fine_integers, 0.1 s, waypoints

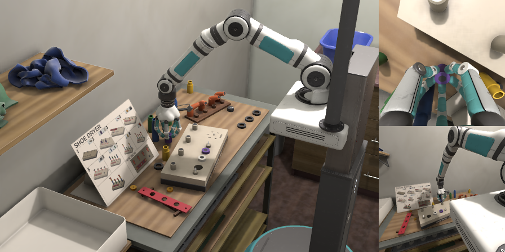R 648 140 59, 0 0 -100, 26 97 0, 29, tips 0 -21 147, 22 -7 146, 14 19 147, -13 18 147, -21 -6 147. Base. Camera -364 1903 1370, 39 -75 -53, -89 -46 0
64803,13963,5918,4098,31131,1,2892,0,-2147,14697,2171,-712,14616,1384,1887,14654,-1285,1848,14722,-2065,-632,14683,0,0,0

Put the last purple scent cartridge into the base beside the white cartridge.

64311,14265,7468,4111,31097,11,1427,0,-1286,14311,1261,-375,14181,719,1010,14162,-583,753,14171,-985,-320,14189,24,32,-3
